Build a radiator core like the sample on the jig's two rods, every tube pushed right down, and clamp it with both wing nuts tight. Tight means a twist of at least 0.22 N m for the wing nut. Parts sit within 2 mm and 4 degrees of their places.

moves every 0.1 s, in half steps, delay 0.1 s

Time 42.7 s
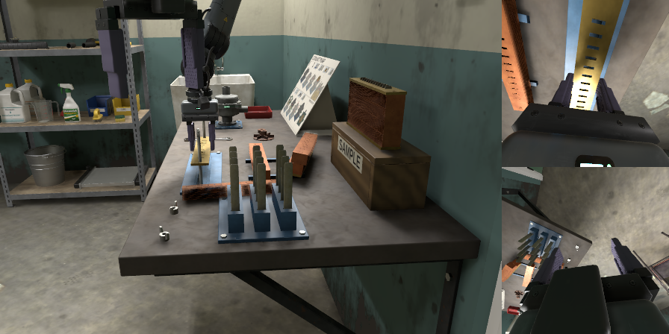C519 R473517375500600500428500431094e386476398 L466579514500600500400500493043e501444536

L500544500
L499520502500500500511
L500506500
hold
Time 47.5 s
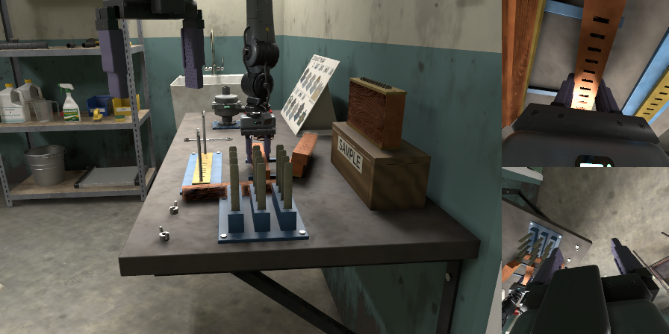C519 R473517375500600500428500431094e386475398 L504589521500600500400500493039e505444531

L491452499
L476434497
L459422493
L444418488
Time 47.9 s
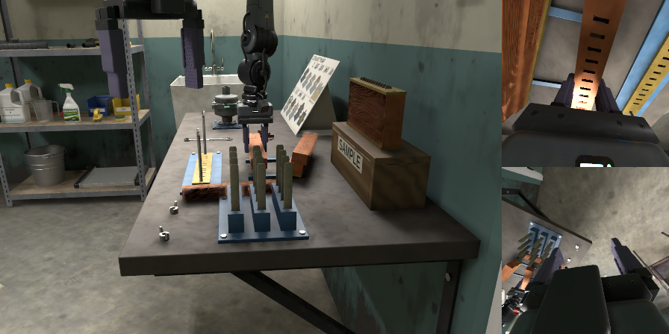C519 R473517375500600500428500431094e386475398 L502581521500600500400500493039e507435536

L438418486
L435420487
L428428487
L419442486
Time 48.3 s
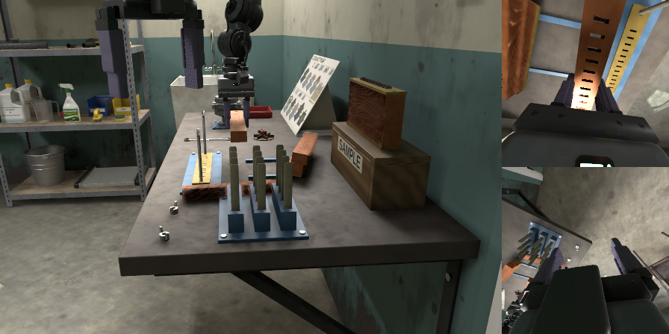C519 R473517375500600500428500431094e386475398 L488560518501600500400500493039e508421544

L415462484
L423478487
L444490488
L465498495
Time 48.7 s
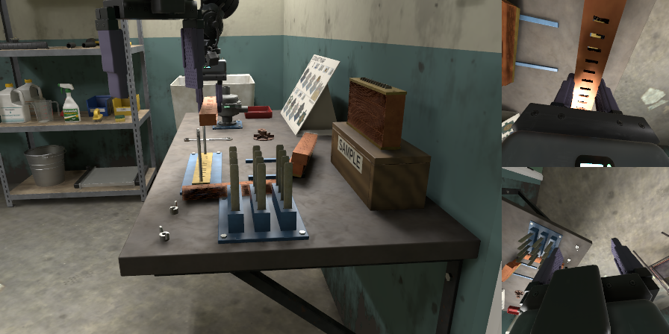C519 R473517375500600500428500431094e386475398 L470551515500600500400500493039e507419546

L485500498
hold
hold
L500508500
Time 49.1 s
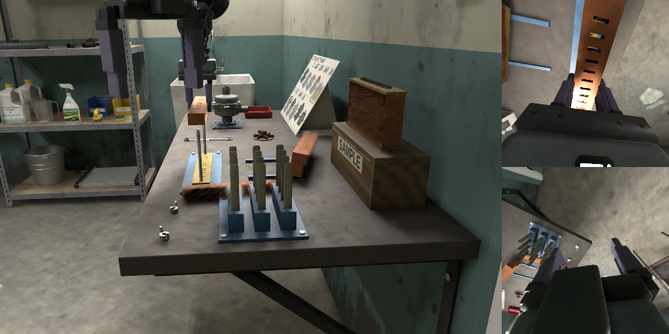C519 R473517375500600500428500431094e386475398 L465550514500600500400500493039e506421546

L500514500
L500514500
L500512500
L500512500
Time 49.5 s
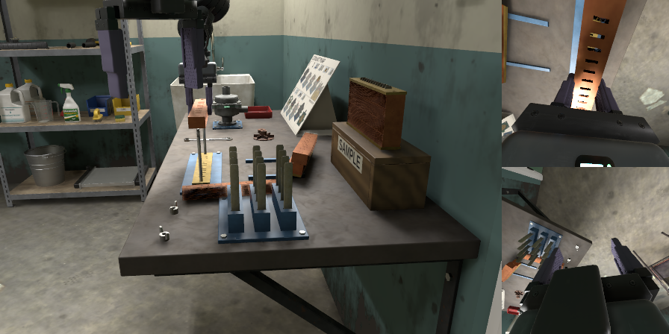C519 R473517375500600500428500431094e386475398 L465553514500600500400500493039e506423545

L502512501
hold
hold
hold
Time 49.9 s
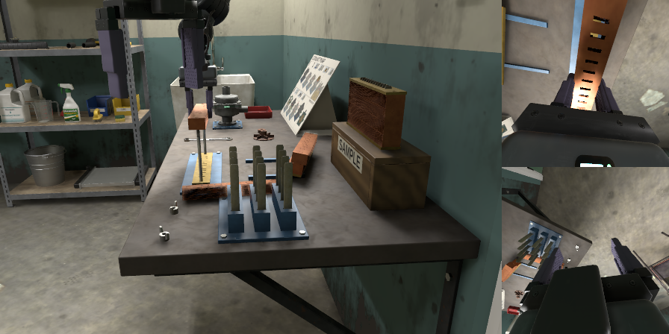C519 R473517375500600500428500431094e386475398 L466555514500600498400500494039e506424545

L500494500
L500486500
L500480500
L500482500
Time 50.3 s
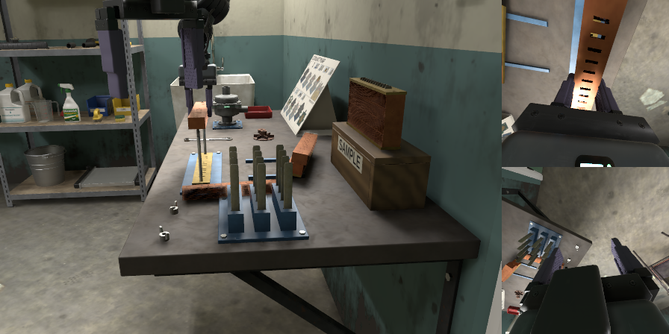C519 R473517375500600500428500431094e386475398 L465553514500600500400500493039e506423545

L500488500
hold
hold
hold
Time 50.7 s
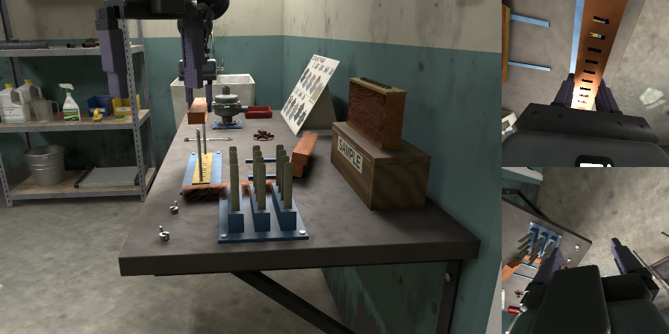C519 R473517375500600500428500431094e386475398 L465551514500600500400500493039e506421546

L500506500503500499500
L500512500504498500500
L500514500
L500512500502500501500
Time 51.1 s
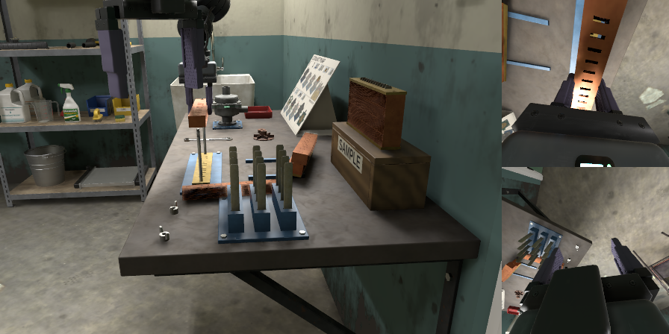C519 R473517375500600500428500431094e386475398 L466552514500600501400500492039e506423545

L500512500
L500510500
L499506502
hold
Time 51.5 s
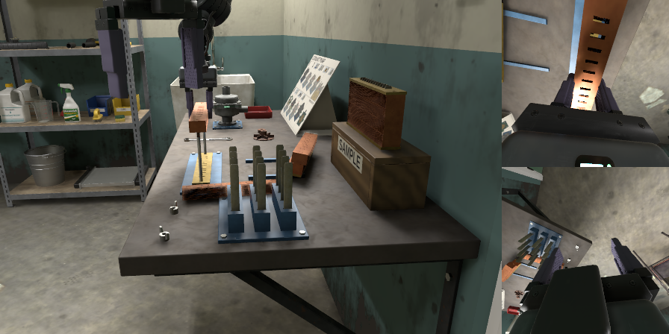C519 R473517375500600500428500431094e386475398 L465555514500600502400500493039e506425544

hold
hold
L497508501498500496500
L495518504495500492500
L495528504
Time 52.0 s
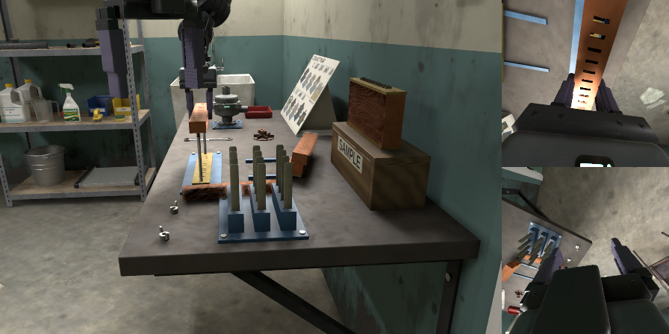C519 R473517375500600500428500431094e386475398 L465556514501600501400501493039e506426544

L495538504
L496554502502500504500e500540474
L498568499503500507500
L500572500
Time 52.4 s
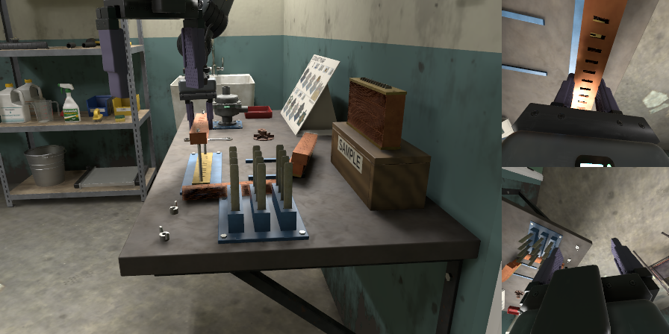C519 R473517375500600500428500431094e386476398 L466564514502600500400502493039e505433541

L500570500
L499570502
L500566500
L500542500
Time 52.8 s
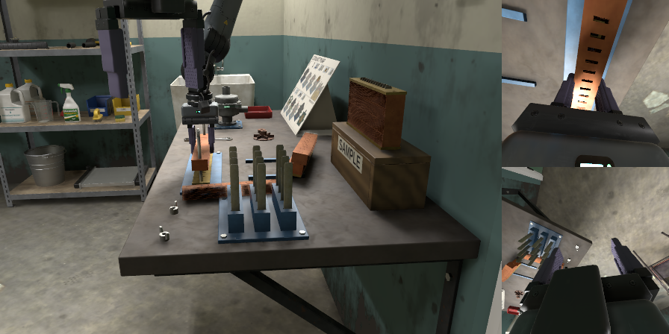C519 R473517375500600500428500431094e386476398 L466581514500600502400500493039e501445534

L500520500502500501511
hold
hold
hold
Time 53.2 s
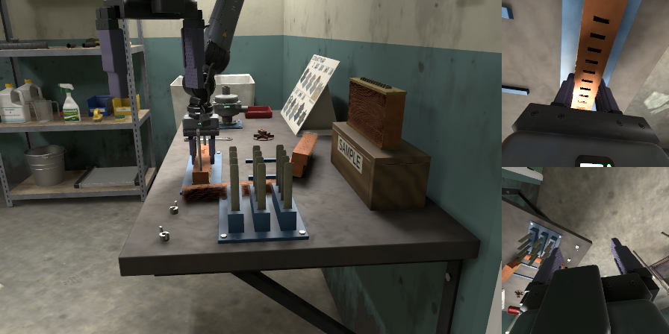C519 R473517375500600500428500431094e386476398 L466587514500600502400500493039e499450531

hold
hold
L500500500
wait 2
L500488500
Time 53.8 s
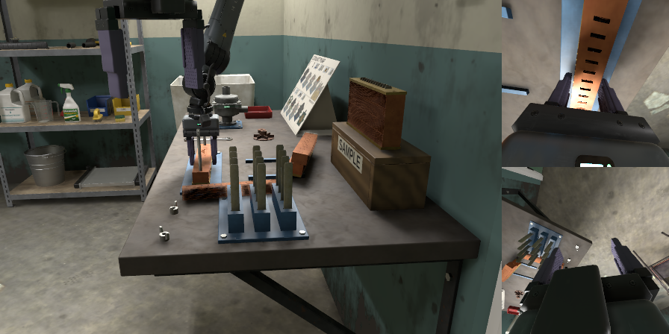C519 R473517375500600500428500431094e386476398 L466587514500600502400500493050e499450531

L500472500
L502448501
L502428501
L502410501
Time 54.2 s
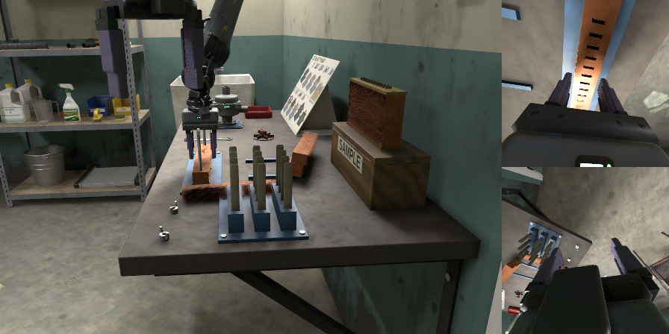C519 R473517375500600500428500431094e386476398 L465580514500600502400500493050e501445534

L502400497498498499500
L505402489498488499500
L509412482498478499500
L514442474496470500500
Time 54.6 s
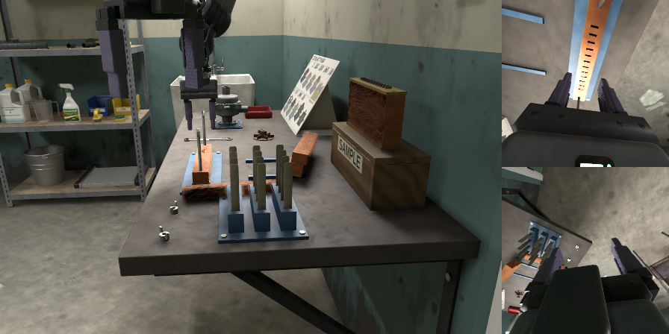C519 R473517375500600500428500431094e386476398 L466559513500600502401500489050e506429542

L518472469494466498500
L517492466493464500500
L518498469494464501500
L518500469494464501500
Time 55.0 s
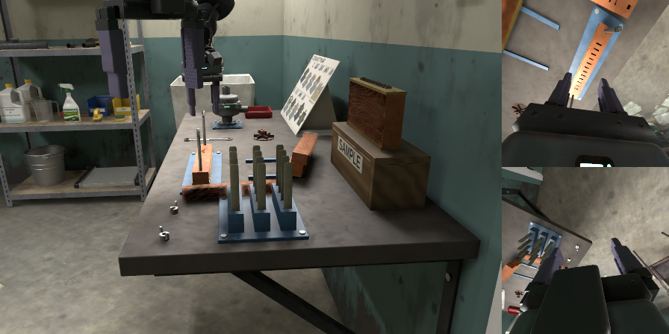C519 R473517375500600500428500431094e386476398 L469551506501600498407500464050e507423545

L516500467494464501500
L518500469494464501500
L518500469494464501500
L518500469494464501500
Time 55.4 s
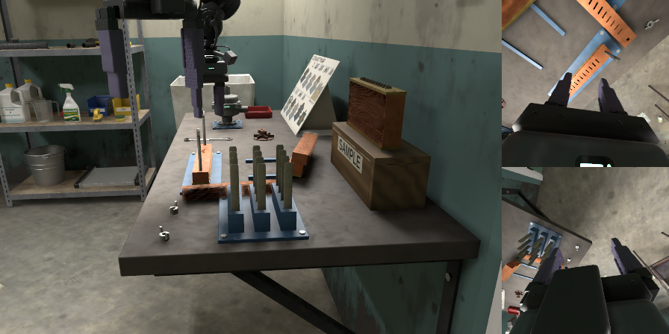C519 R473517375500600500428500431094e386476398 L473551499501600494420497440050e508423544

L518500469494464501500
L518502469493464503500
L518502469493466503503
L519506467493466503500
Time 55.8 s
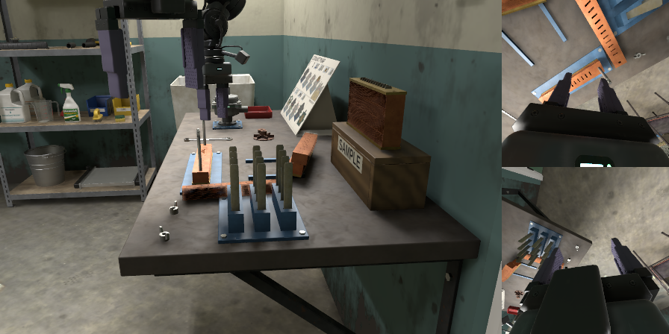C519 R473517375500600500428500431094e386476398 L477551493502600490438493422050e508424543

L516512467493464503500
L516520467495464504500e505520482
L517526470494466506500e504522479
L518532469492466505500
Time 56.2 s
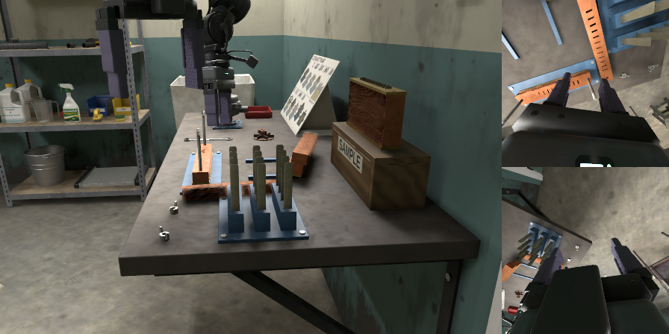C519 R473517375500600500428500431094e386476398 L481554485502599485465487407053e508428540

L517540470494464506500
L518548469494464506500
L518550469494466506500
L515548472494470506500
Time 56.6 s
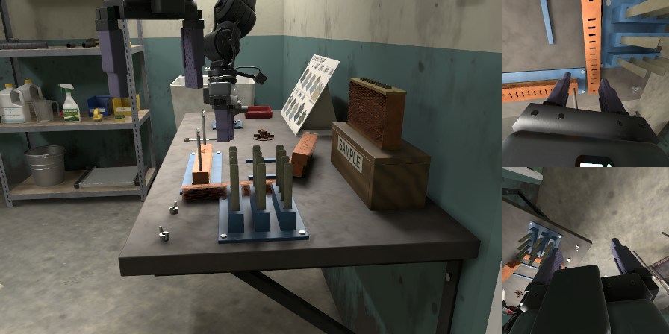C519 R473517375500600500428500431094e386476398 L485563478503598481492481402053e508435535

L512542477495474504500
L509530482496480502500
L506518490499488502500
hold
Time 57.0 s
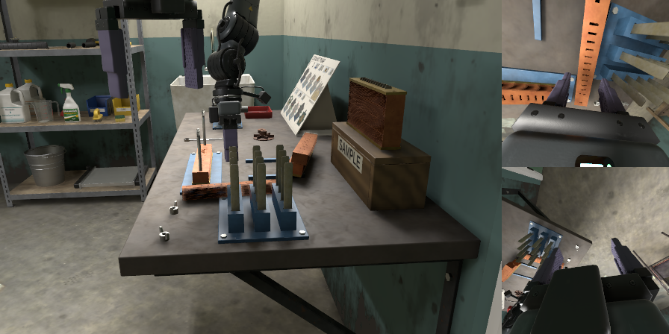C519 R473517375500600500428500431094e386476398 L488572473503598478511478403053e505443531

hold
L500500500
hold
L500502500
L501510498
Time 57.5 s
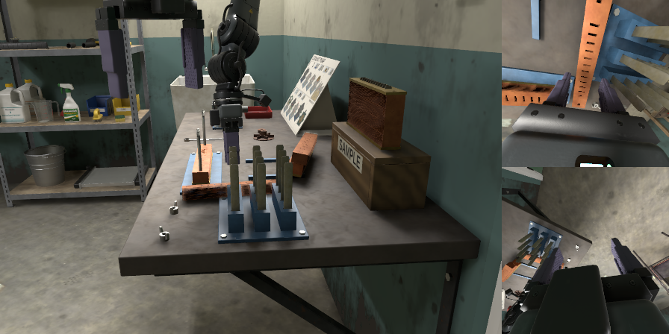C519 R473517375500600500428500431094e386476398 L488573472504597478515478404053e505444530

L500520496499500502497
L499538490
L503554488
L500556486
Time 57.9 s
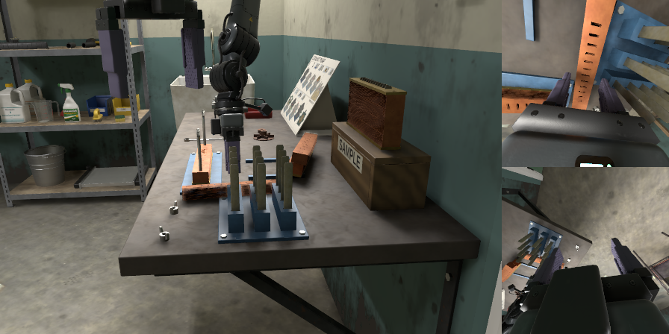C519 R473517375500600500428500431094e386476398 L489580471503597478515477404053e503447528

L501548487
L503536492
L502522497
L500510500
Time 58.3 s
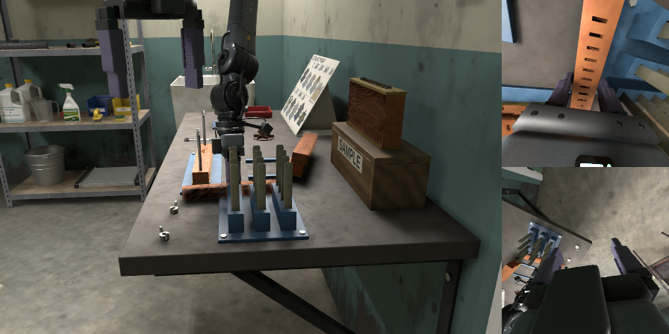C519 R473517375500600500428500431094e386476398 L489590468503597477515477404050e499455521

hold
L500500500
L500500500500500500460
L500500500500500500460
L500500500500500500460
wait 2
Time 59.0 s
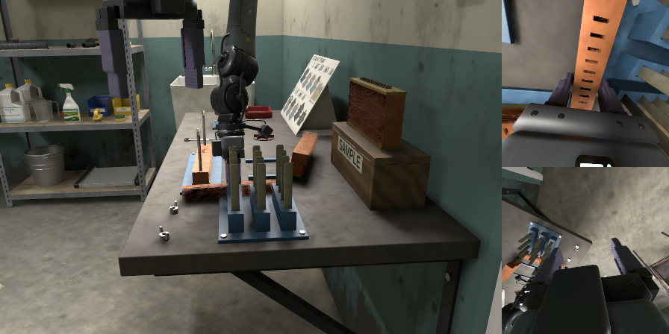C519 R473517375500600500428500431094e386476398 L489590468503597478515477404049e499456521

L500500500500500500490
L500500500500500500490
L500500500500500500490
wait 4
L500486500
L500470500
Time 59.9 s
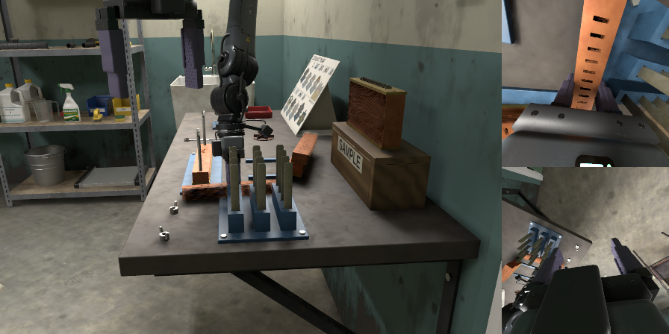C519 R473517375500600500428500431094e386476398 L489590468503597478515477404039e499456521

L503446499
L501422498
L500404500e536436537
L499396502
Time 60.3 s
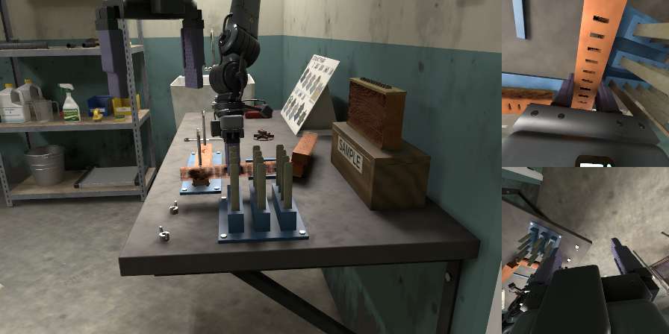C519 R473517375500600500428500431094e386476398 L489576468503597478515478404039e503449526

L498392506501504498500
L495398511502512497500
L489424521505524496500
L483452530505532496500
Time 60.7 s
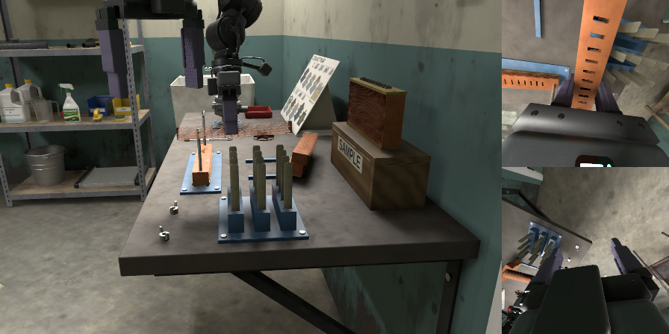C519 R473517375500600500428500431094e386476398 L488553470504598479508478403039e509433535

L480478535506536494500
L482494536506536494500
L480502535506536494500
L482502536506536494500
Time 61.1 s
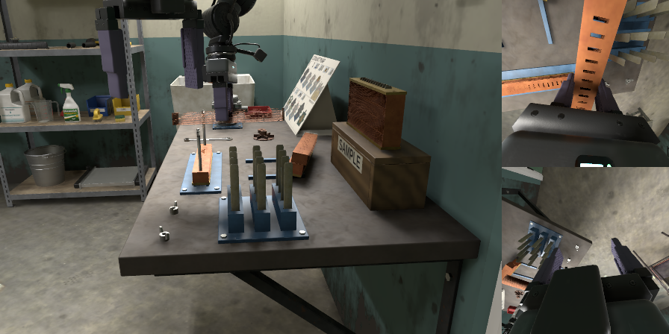C519 R473517375500600500428500431094e386476398 L484549478502598482480483403039e509426539

L481502538506536494500
L482502536505536496500
L482502536505536496500
L482500536505536496500
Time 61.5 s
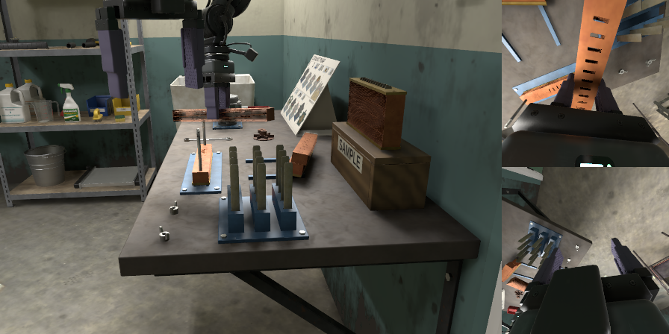C519 R473517375500600500428500431094e386476398 L480549486502599486453489413039e509425542

L482500536507536497500
L482502536507536497500
L483502534505536496500
L482500536505536496500
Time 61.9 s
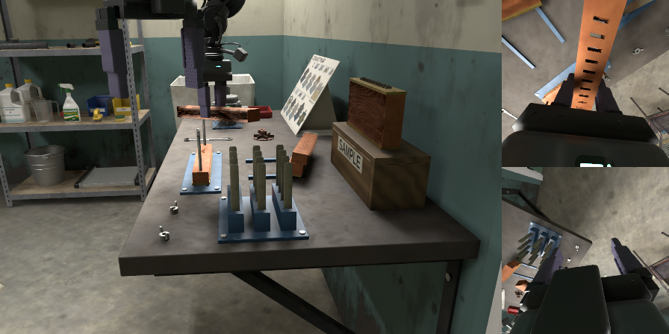C519 R473517375500600500428500431094e386476398 L476550494501600490430494429039e508423543

L482500536507536497500
L482502536506538499500
L482502536506538499500
L482502536506536499500
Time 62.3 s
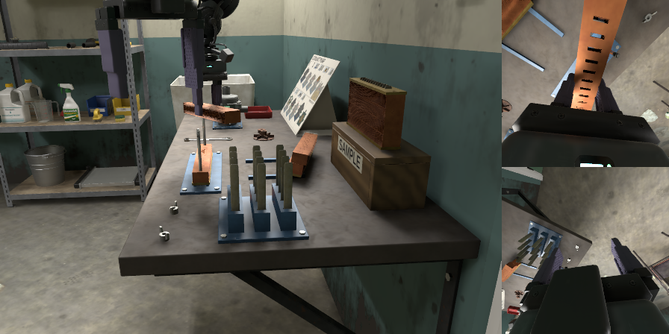C519 R473517375500600500428500431094e386476398 L472550501501600494414498449039e507422545

L479500537504536500500
L482500536504536500500
L484500533506534499500
L487502527504530500500
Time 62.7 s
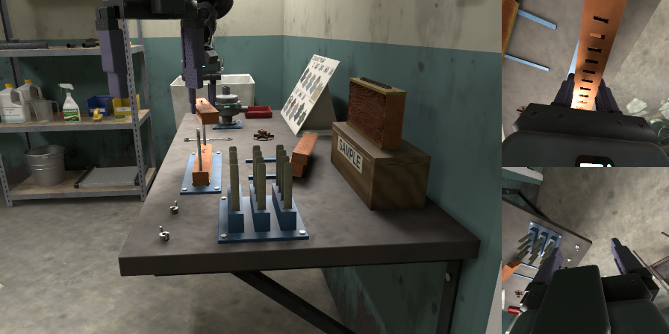C519 R473517375500600500428500431094e386476398 L468550510500600498402500479039e506421546

L489500521502520501500
L494500513501512498500
L497500505
hold
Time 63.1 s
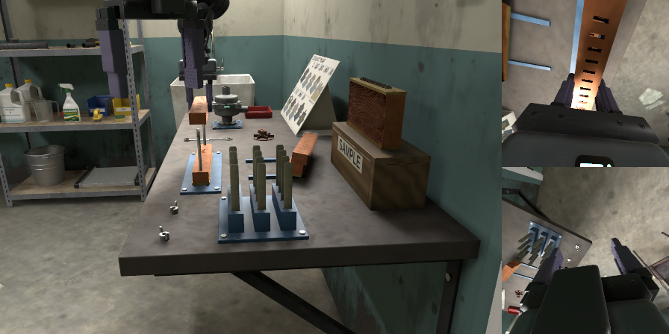C519 R473517375500600500428500431094e386476398 L465551514500600500400500493039e506421547

hold
L500506500
L500512500
L500514500
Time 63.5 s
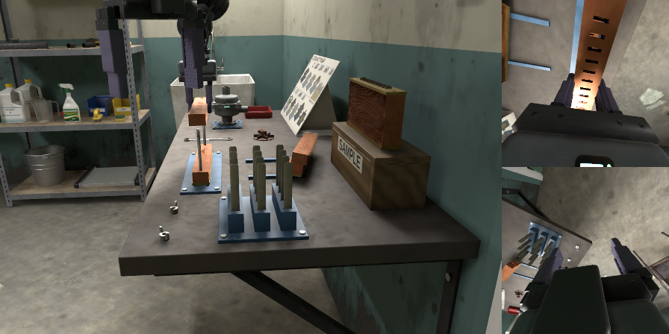C519 R473517375500600500428500431094e386476398 L465552514501600500400500493039e506422547

L500514500e503514488
L500512500
L500512500499500502500
hold
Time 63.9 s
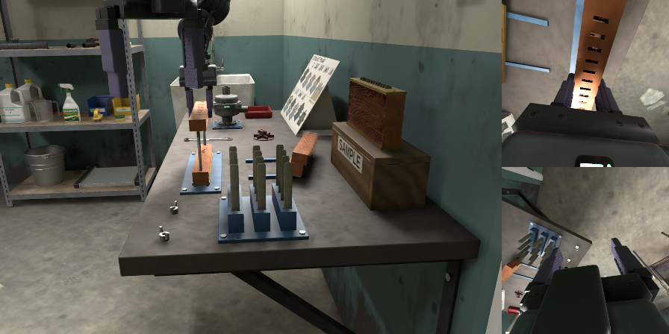C519 R473517375500600500428500431094e386476398 L466555514500600500400500493039e506424545

hold
hold
L496508502499500497500
L495518504497500493500
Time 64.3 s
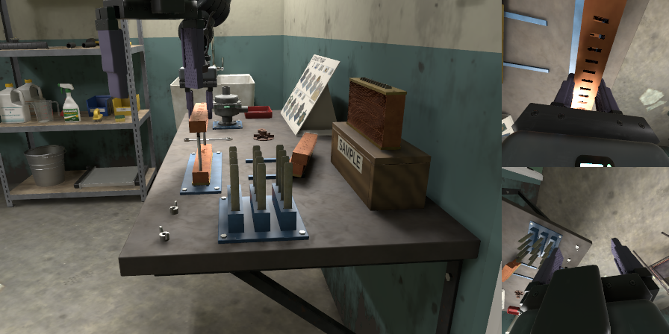C519 R473517375500600500428500431094e386476398 L466555514500600499400500493039e506425545

L495528504
L495538504
L496556502504500505500
L499572502503500507500
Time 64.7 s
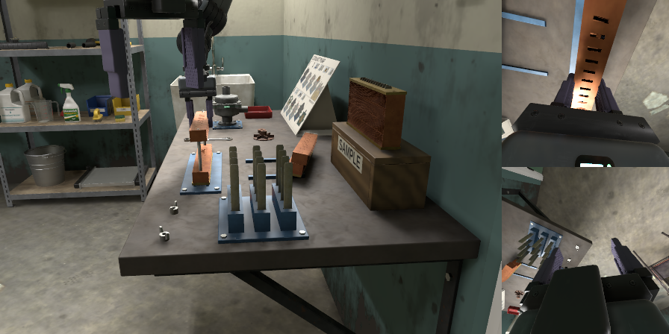C519 R473517375500600500428500431094e386476398 L466563514503600499400502493039e505431543

L499576502502500504500
L499570502
L500546500
L500520500502500501511
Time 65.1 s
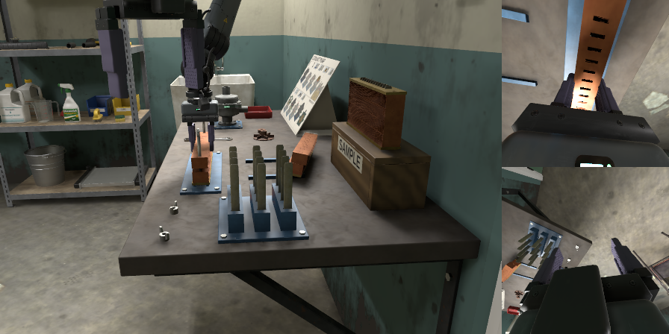C519 R473517375500600500428500431094e386476398 L466579514500600500400500493039e502443537

L500506500
hold
hold
hold
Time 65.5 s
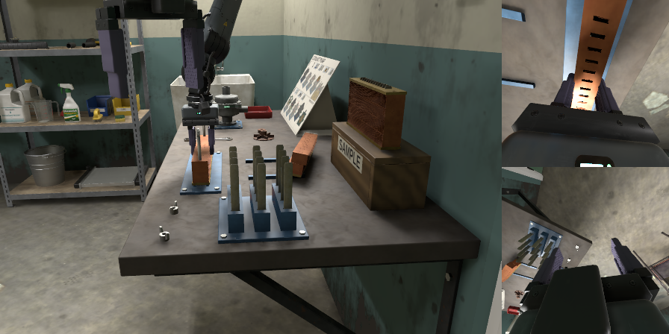C519 R473517375500600500428500431094e386476398 L466580514500600500400500493040e501444536

hold
hold
hold
hold
L500488500
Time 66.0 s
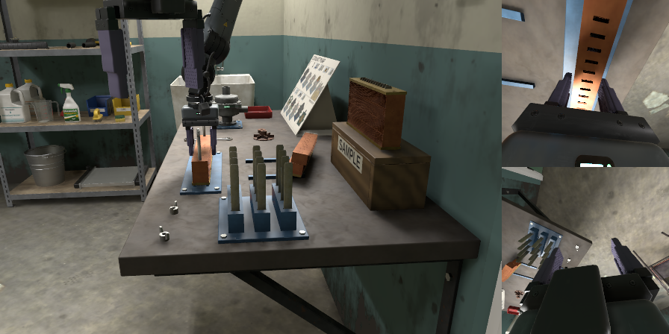C519 R473517375500600500428500431094e386476398 L465580514500600501400500493050e501445535

L500476500
L502456501
L508440503
L538446507499504502500
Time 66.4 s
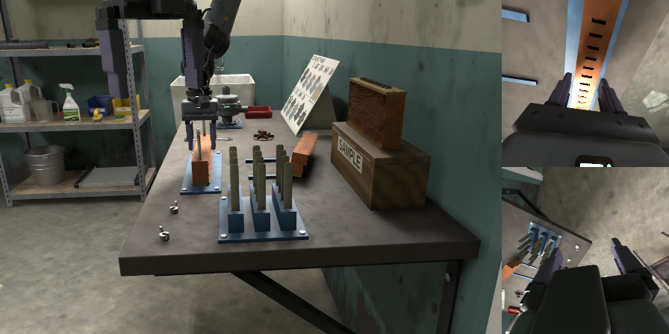C519 R473517375500600500428500431094e386476398 L465574514500600501400500493050e503440538

L570464509498510503500
L590480512498512503500
L595492515500512504500
L595496515498512506500
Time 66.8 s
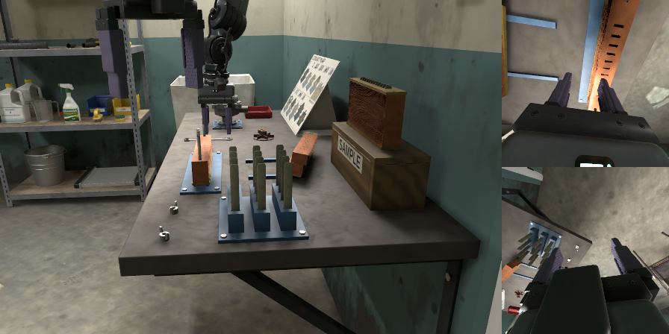C519 R473517375500600500428500431094e386476398 L476566515498600500400498498050e507428542

L597498514497512505503
L596498516498512503500
L597496514500512504500
L597496514500512504500
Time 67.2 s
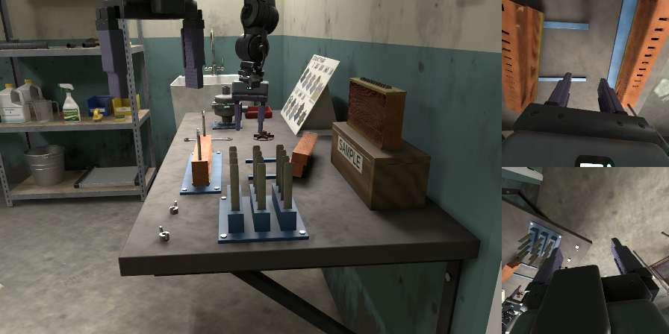C519 R473517375500600500428500431094e386476398 L500565519494600499401495509050e509423542

L596496516498512503500
L595496515498512503500
L593496514498512503500
L585498511497512505500
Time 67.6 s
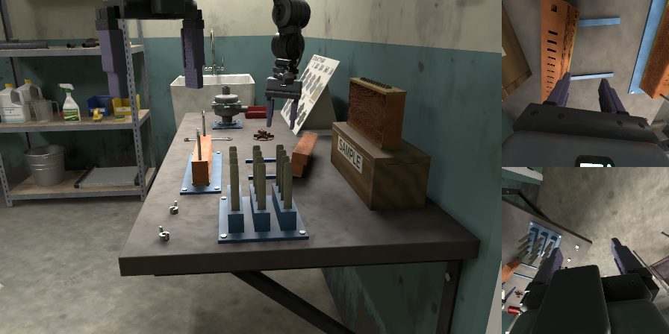C519 R473517375500600500428500431094e386476398 L519564523491600498402492517053e511423540

L572498510498512503500
L550498508
L528500504500502500500
L512502503
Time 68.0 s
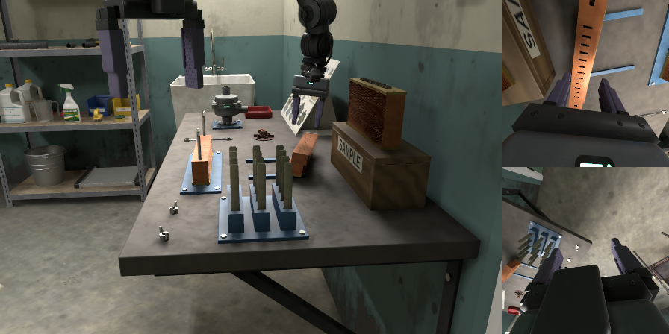C519 R473517375500600500428500431094e386476398 L538563525488599497404490526053e512426535

hold
hold
hold
L498508499502500501500
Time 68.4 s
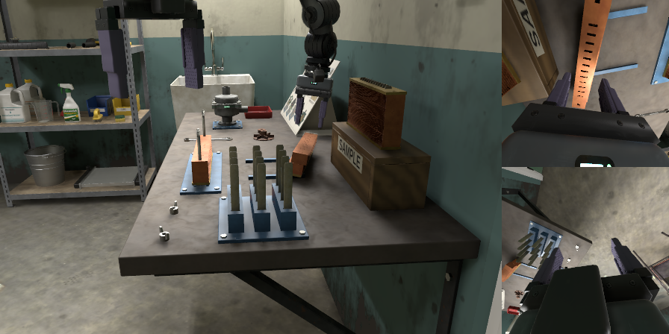C519 R473517375500600500428500431094e386476398 L540564526488599497404489526053e513427534

L498522499502498504497
L497542498502498504500
L494556498502500504500
L492558497
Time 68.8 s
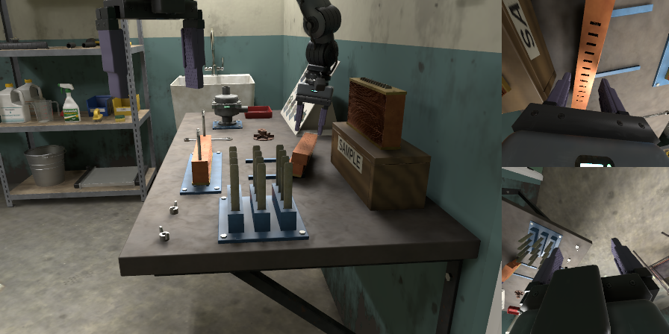C519 R473517375500600500428500431094e386476398 L539570526486599499404486525053e512433530

L494550498502500501500
L494536501
L497522501
L499510502
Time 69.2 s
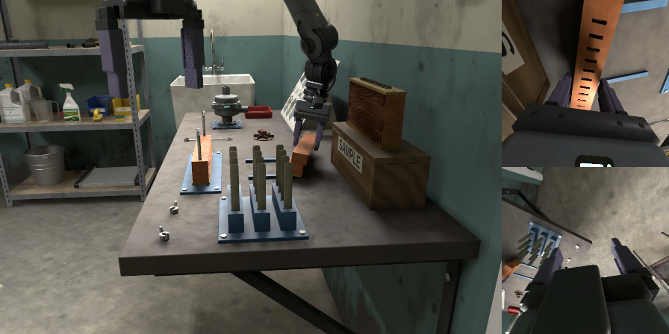C519 R473517375500600500428500431094e386476398 L538580525484599499404485525050e509445521

hold
hold
L502500501500500500460
L500500500500500500460
